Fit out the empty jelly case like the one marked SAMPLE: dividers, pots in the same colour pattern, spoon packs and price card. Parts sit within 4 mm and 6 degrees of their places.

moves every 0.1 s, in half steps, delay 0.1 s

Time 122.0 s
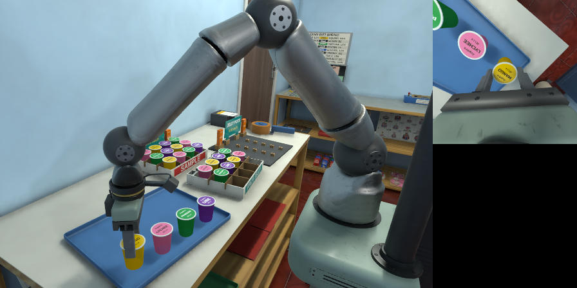C520 R460603374500600500513500401053e529487396

R533412549
R552434574501496498500
R567468593501492498500
R574492604501492498500
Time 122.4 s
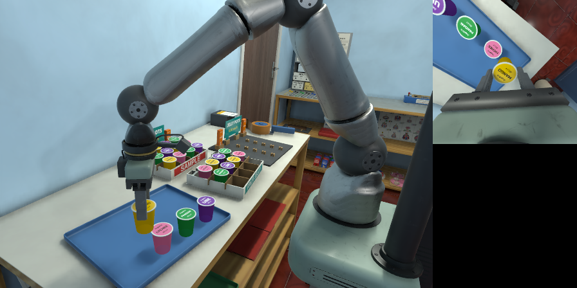C520 R469587387500600500516500401053e544476404

R577500608500492500500
R578500606500490500500
R576500605501490498500
R577500608501490498500
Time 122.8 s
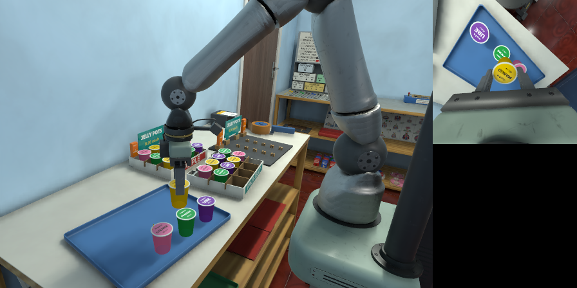C520 R485587410499600500523500403053e557470412

R577500608500492500500
R578498606500492500500
R576500605501490498500
R575500607501490498500
